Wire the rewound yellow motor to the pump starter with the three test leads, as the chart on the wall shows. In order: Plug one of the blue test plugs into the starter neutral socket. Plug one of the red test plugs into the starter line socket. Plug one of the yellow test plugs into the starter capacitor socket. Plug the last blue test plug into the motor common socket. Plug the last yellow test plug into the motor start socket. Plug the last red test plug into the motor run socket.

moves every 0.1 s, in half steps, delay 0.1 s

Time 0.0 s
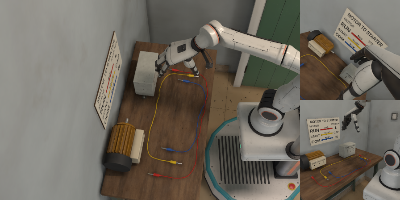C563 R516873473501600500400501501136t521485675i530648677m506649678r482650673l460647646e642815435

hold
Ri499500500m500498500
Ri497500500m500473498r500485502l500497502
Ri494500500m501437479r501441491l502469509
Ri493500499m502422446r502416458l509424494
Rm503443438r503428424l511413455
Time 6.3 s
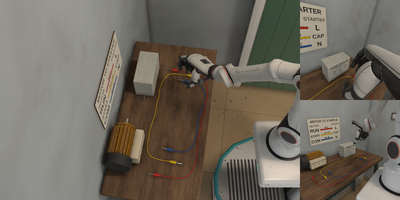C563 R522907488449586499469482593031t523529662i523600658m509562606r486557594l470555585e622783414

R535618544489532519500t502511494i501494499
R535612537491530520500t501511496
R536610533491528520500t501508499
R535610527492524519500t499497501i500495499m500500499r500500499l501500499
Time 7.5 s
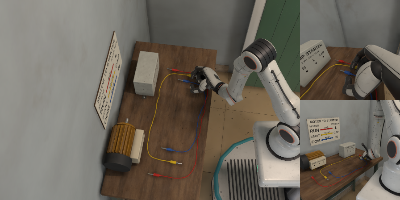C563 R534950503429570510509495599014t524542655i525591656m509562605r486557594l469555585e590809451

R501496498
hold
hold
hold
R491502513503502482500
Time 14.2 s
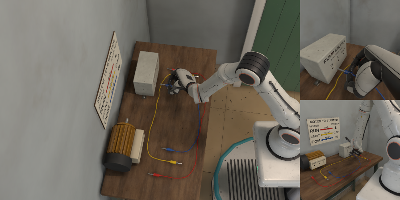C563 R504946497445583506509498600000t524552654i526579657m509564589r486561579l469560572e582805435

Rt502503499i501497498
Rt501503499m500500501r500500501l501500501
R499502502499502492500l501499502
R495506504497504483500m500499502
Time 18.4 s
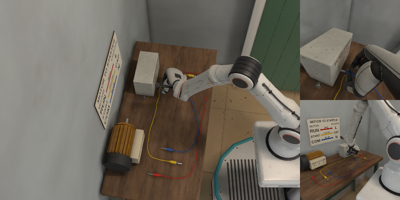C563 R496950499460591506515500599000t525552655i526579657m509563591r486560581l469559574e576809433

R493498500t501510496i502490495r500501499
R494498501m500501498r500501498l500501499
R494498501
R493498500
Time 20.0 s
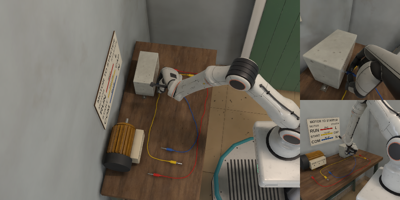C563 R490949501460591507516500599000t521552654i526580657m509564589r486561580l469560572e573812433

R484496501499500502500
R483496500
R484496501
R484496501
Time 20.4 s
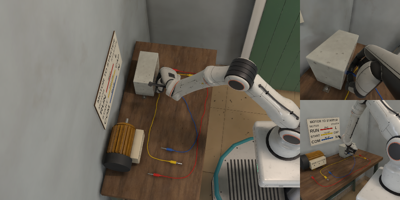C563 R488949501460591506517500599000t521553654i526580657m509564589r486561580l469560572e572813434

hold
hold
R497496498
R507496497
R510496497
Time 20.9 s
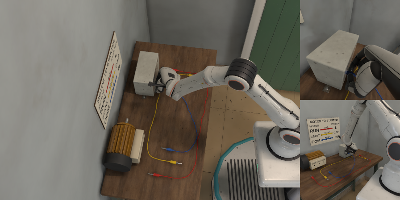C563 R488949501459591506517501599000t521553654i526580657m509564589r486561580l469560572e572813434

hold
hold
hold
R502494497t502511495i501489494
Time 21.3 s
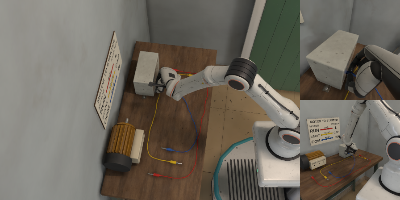C563 R488949501459591506517501599000t522552654i527580657m509564589r486561580l469560572e573812434

R498494496t499500500i500499500
R498494496t500499500i500501500
R500494497t501498500i501502500
R501494498t501497500i500502499
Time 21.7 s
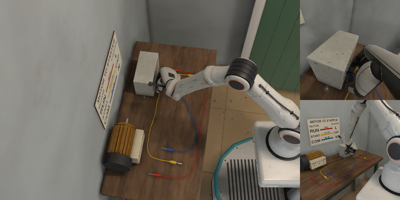C563 R488948500459591506517500599000t521552655i526581658m509564589r486561580l469560572e573812433

Rt500496500i500503499
Rt501492500i499508499m500499506r500499502l501498504
Rt502494500m500499508r500497509l500498504
Ri499505500m500499508r500499507l501497509
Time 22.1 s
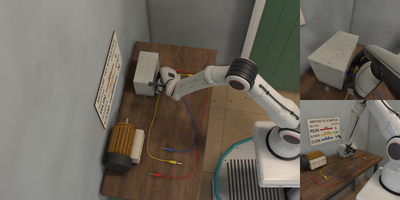C563 R488948500459591506516500599008t522546655i526587657m509563592r486560581l469558574e573812433

Rm500500509r500499504l500499505
R503494500t501499500i499501500m500500508r500500503
R506480499502500501500i499502500m499499507l500500502
R512466501503502502500t500499500m499500503r500500503
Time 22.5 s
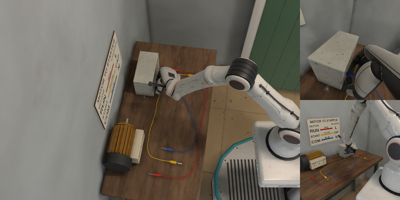C563 R488947500459591506516500599012t524543655i525590657m509562603r486558588l469557580e573812433

R521468505510504507500t500499500m500500502r500500503l501500502
R529480511517504514500m500500501r500500503l501500502
R533490516522506518500l501500502
R539496521523508519500r500499502
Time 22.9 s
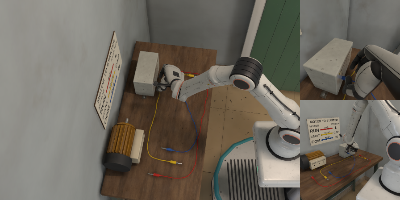C563 R493942503453587516519493598013t524542655i524592657m509562605r486558592l470556583e576808432

R550502526524508522500l500499501
R560504533521508525500r500499501l500499501
R572508547511504525500
R583516559497500525500
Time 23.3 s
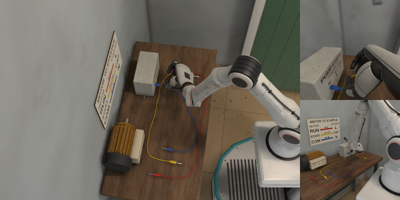C563 R504941510442575531527481594014t524542655i524592657m509562605r486557593l469555584e576810434

R572530554479496522500
R554540541470494518500
R529526521481496509500
R514508505493498503500
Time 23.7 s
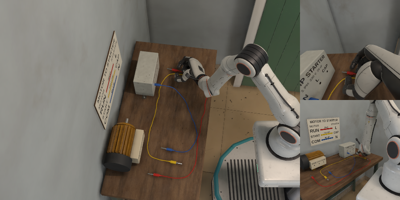C563 R516948520430569519526499597014t524542655i524592657m509562605r486557594l469555584e583811448

hold
hold
R497506515493500485500
R493512527485500472500
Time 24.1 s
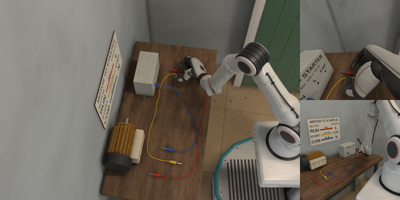C563 R517949520431570517525500597014t524542655i524592657m509562605r486557594l469555584e584812449

R490510527484498471500
R492508521486498475500
R494506518488500479500
R495508514491500481500
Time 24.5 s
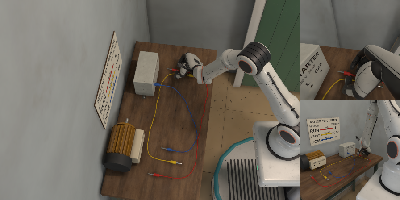C563 R515952526446584508525507597014t524542655i524592657m509562605r486557594l470555584e585811449

R496510512492500484500
R497512510493498485500
R499518509494498488500
R498526506495498489500
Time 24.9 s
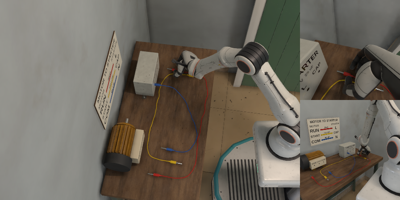C563 R515955528455589502525511596014t524542655i524592657m509562605r486557594l470555584e584813451

R499528504497500493500
R502526501
R503514500
hold
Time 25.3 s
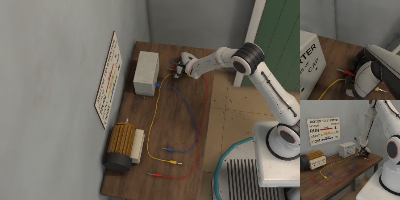C563 R514961529458591500525512596013t524542655i525591656m509562605r486557594l470555584e581817453

hold
Rt500505500i500496501
hold
Ri500496500
R501500496t500503500i501495500
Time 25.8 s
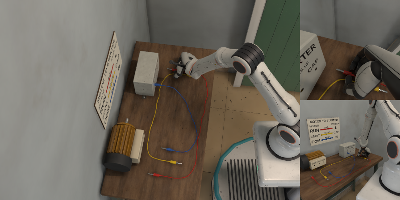C563 R514961529458591500525511596009t524545655i525589657m509562605r486557594l470555584e581818453

Ri501495500
Rt500502500
Rt500503500i500495500
Rt500503500i500495500
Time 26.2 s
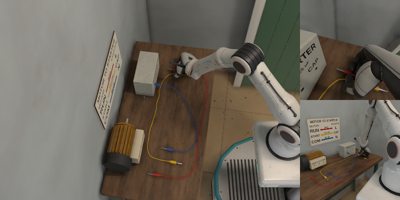C563 R514962529458591500525511596003t524548655i526584657m509562605r486557594l470555584e581818453

Rt500504500i500495500
Rt500499500i500499500
Rt500501499i500498499m500500499
Rt501503498i501496498m500500496r500501496l501501497
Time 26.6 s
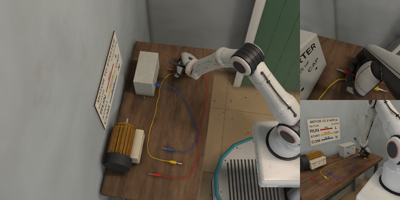C563 R514961529458591500525512596000t524550655i526580657m509562605r486557594l470555584e581818453

R501500498t501506497i501495497m500500495r500500496l501501496
Rm500500495r500500496
Rt500504499i500496499m500500495r500500496l501501496
Rt500502500i500498500m500500496r500500496
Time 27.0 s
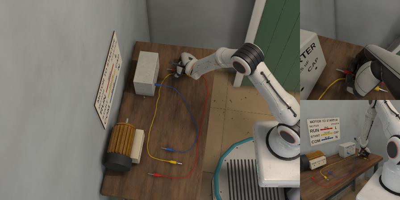C563 R514962529458591500525512596000t524551654i526579656m509562600r486557590l470556581e581818453

R503500500m500500496r500500496l500501497
Rt501504499i501497499m500501496r499501497l500501497
Ri501496498r499501497l500501497
R501500498t501505498m500501497r499501497l500501497
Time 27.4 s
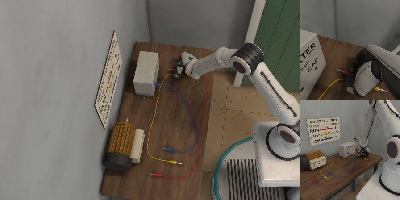C563 R514962529458591500525512596000t524550655i526579656m509562595r486557585l470557577e581818453

Rt500506498i500495498m500501497r500501497l500501497
Rm500501497
Rt501507498m500501497r500502498
Ri501494497
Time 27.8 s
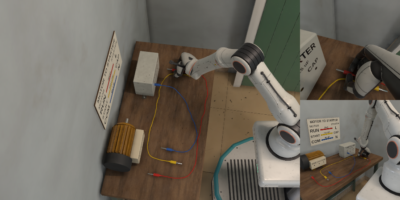C563 R514962529458591500525512596000t524551655i526578656m509564591r486559582l469559573e581818453

R501502498r499502498l500500499
hold
R501500498
hold
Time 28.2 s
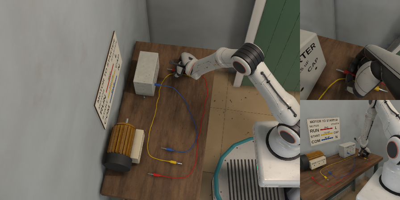C563 R514962529458591500525512596000t525551655i526578656m509564589r485561580l468559572e581818453

hold
R501482498t501508497i502493497
R501464498502500501500t501509496
R502446497509500504500t500508497
R503438490517502507500t500505498i500495498r500501499
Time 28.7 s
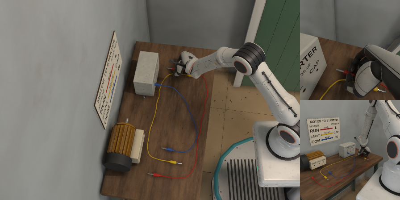C563 R514958529458591501525511596000t525551655i527579657m509564589r485561580l468559572e582815452

R498418482525500510500i500496498r500501500
R492408470525498513500i500495497
R479428443510496514500t501506497i501494497
R466464420492492511500t501507497i501493497
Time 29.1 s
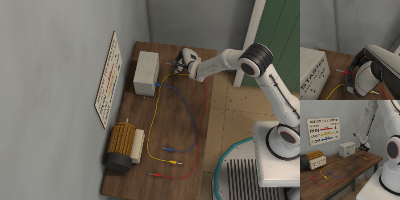C563 R514941526452586515525498597000t524551655i526579657m509564589r485561580l468559572e587806443

R469516429478488507500t501508496i501492496
R479552453472486502500t501509496
R489548475476488500500
R495526487484492501500
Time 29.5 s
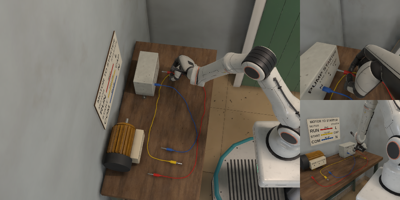C563 R507942512447585501518510598000t524551655i526579657m509564589r485561580l468559572e587803440

R499508494
R501502496497498500500
Rt501507496i501493496r500500499
Rt501505498i501495498m500500499
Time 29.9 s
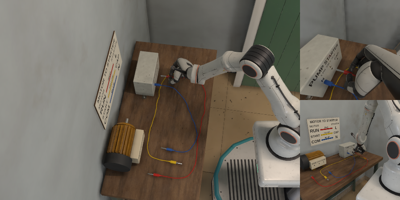C563 R506946509447584493515517597000t524551655i526579657m509564589r485561580l468559572e587805442

R502498501501500498500t501504498i501496498m500500501r499500500
R500502503499502494500r500500501l501500501
R497506500498504489500m500499502
R497508500499506487500
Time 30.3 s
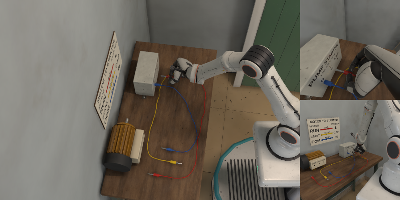C563 R506946510448585493515517597000t524551655i526579657m509564590r485561580l468559572e586805442

R496510499498506486500
R487510501496504488500t501506497i501494497m500500499
R478508499497502490500t501505498i501495498m500501499r500500499
R480504501499502494500t501506498i501494497l500500499
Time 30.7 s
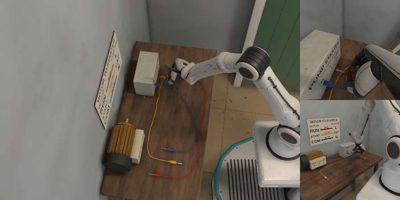C563 R504949510456589493521518596000t524551655i526579657m509563591r486561580l469559573e583808442

R487500501t501507497
R490496500t501506497m500500499
R493496500t500504498i500496498l501500500
R493496500m500500501r500500501l501500501
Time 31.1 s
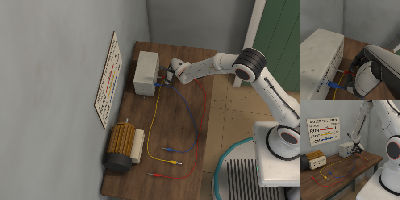C563 R501950511458591493522518596000t524551655i526579657m509564590r486561580l468559572e580810442

R493498500i501496498
hold
Rt501505498i501495497
Rt501504499i501496498
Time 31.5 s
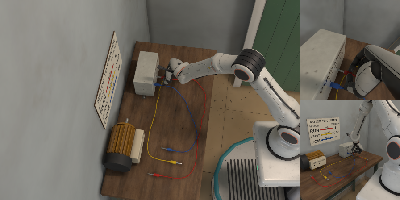C563 R499950511458590493522517596000t524551655i526579657m509564590r486561581l469559573e580810442

hold
Rt501505498i501495498m500499501l501500501
R497498500t501508496i501492496
R494498501t501510495i501491495l501500500
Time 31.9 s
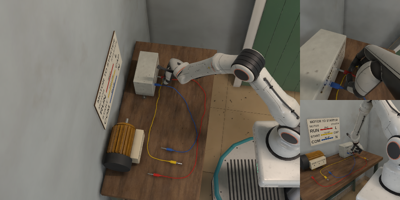C563 R499950511458590493522517596000t524551655i527579657m509564591r486561581l469559573e579810442

R493496500i502490495m500501499r499500499
R493496500m500501498l500500499
R493496500
R490496500t502511495i501489494r500501499
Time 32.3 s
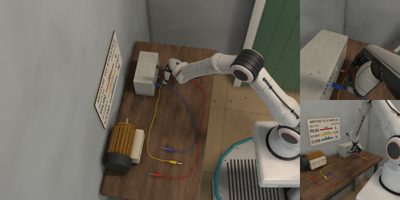C563 R498950511458591493522517596000t524552655i527579657m509564590r485561580l469559573e579811442

R490498500t502513494i501487493
R488498499t503515493i502485492
R487498501t504517491i504483490
R486498500t504519491i504481489
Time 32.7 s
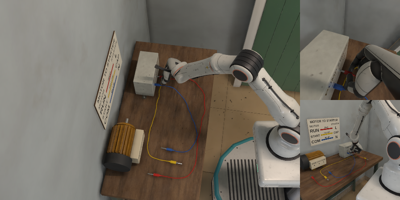C563 R496949512458591493522517596000t523552655i526579657m509564589r486561580l469559573e578812442

R488498499t504521489i504480487
R486498500r500500499
R483498500
R483496500502500501500
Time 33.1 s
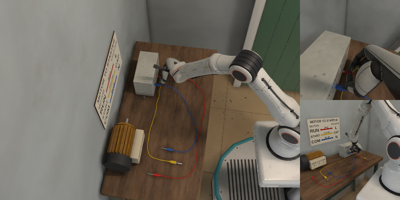C563 R495949512458591493522517596000t523552654i527579657m509564589r486561580l469559573e577813442

R481496499
R483496500
R483496500
R484496498
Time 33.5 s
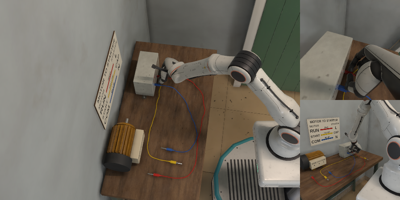C563 R493949512458591494522517596000t522553654i528579657m509564589r486561579l469559572e576814442

R484496498
R484496498
R484496498500498503500
R484496498
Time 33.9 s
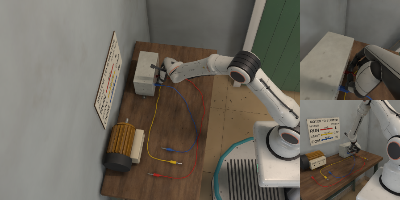C563 R492949513458591494523517596000t521553654i528579657m509564589r486561579l469559572e576814442

hold
hold
R495496497
R506496495
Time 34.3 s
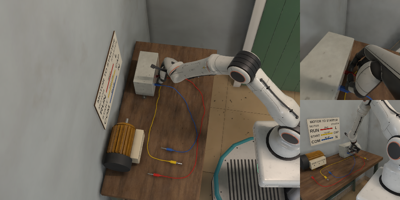C563 R492949513458591494522517596000t521553654i528579657m509564589r486561579l469559572e576814442

R506498495
R506498495500500500500
hold
hold
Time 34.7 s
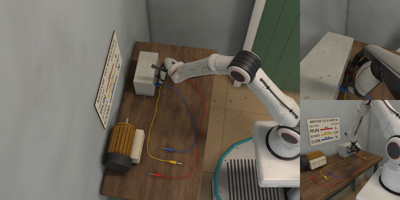C563 R492949512457590494522517596000t522553654i528579658m509564589r486561579l469559572e576813442

R501496496t503510495i501489494
R498496496t499500500i500499500
Rt500499500i500501500
R498496496t500498500i500502500
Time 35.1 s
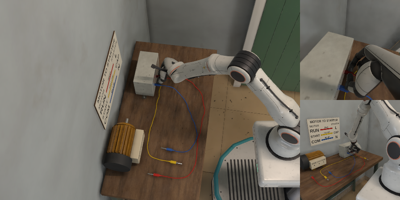C563 R492949512458590494522517596000t522553654i528580658m509564589r486561579l469559572e576813442

R500496497t500497500i500502500
Rt500497500i500502500
R501496498t501492500i499509499m500499506r500497504l501498504
Rt502494500i497510498m500499508r500496505
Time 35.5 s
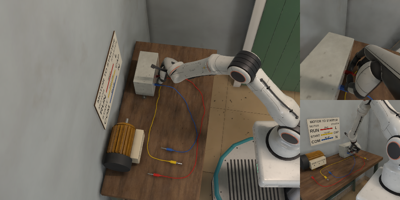C563 R492949512457590494522517596003t522549654i528583658m509564589r486561579l469559572e576813442

Rt502495500i497507498m500499508r500497509l501498508
Ri498501499m500500508r500499506l501499506
R503494500t501498500i499500500m500499508
R506480502501498498500r500500503l500500502
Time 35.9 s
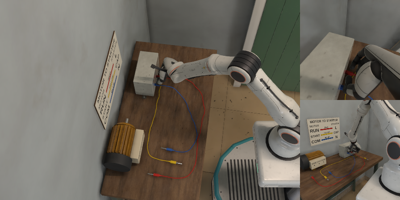C563 R491948512457590494522517596012t524543654i525591656m509563600r486557589l469556581e576813442

R510466503505496496500r500500503l500500503
R513468502518484488500m500500502r500500503
R516480499531472478500r500500503l501500502
R517486497536466474500
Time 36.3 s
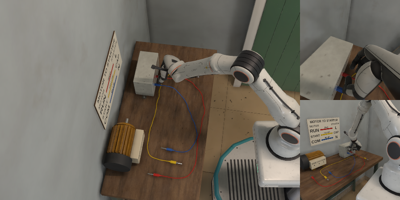C563 R494943513464593499514507599013t524542654i524592656m509562605r486557592l469556584e579810440

R518490498536464474500
R521494498536464477500
R521496498535464478500
R524498497534462480500
